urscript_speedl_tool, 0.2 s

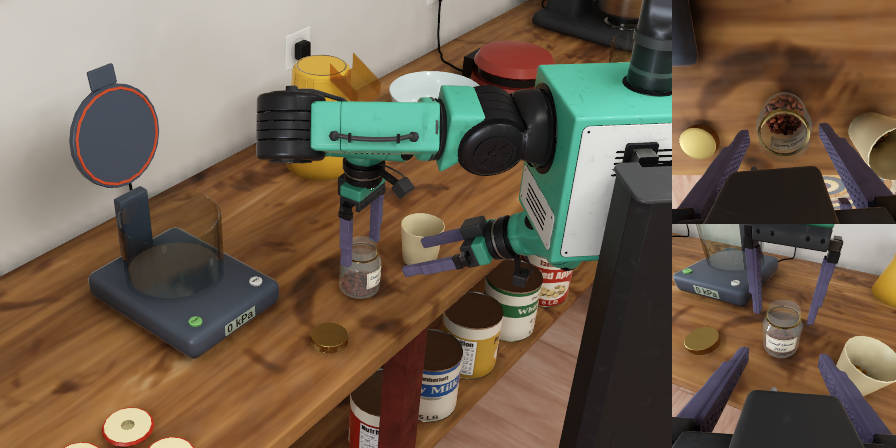R 162 888 1231, -79 50 36, 41 -1 91, 80. L 64 901 1272, 1 100 0, 56 0 83, 80. Camera 990, 1 56 83, 100 -2 0

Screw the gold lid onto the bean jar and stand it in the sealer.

speedl(in_tool([0.000, -0.001, 0.015, 0.00, 0.00, 0.00]), a=5) # right
rq_move(0) # right
speedl(in_tool([0.002, -0.004, -0.048, 0.00, 0.00, 0.00]), a=5) # left
rq_move(0) # left
